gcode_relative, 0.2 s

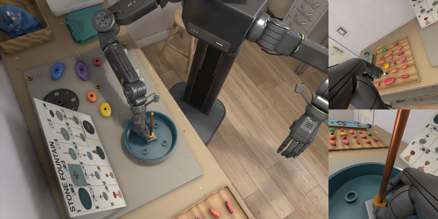R 524 4 65, -15 47 -87, 96 29 0, 9, tips 12 25 104, 12 55 106, 6 37 52, -8 36 47, -19 35 43. L 380 425 324, 0 0 -100, -100 0 0, 81, tips 13 10 103, 18 -89 104, 3 -90 105, -11 -90 102, -24 -88 86. Base. Camera 884 227 1068, -43 -21 -88, -55 83 7

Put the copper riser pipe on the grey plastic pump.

T1 G91 G1 X0.0 Y-0.9 Z0.6 A0.1 B-0.5 C-19.0 S0.0
T1 M100 (thumb) 0.5 -1.4 1.1
T2 G91 G1 X-0.6 Y-0.4 Z0.4
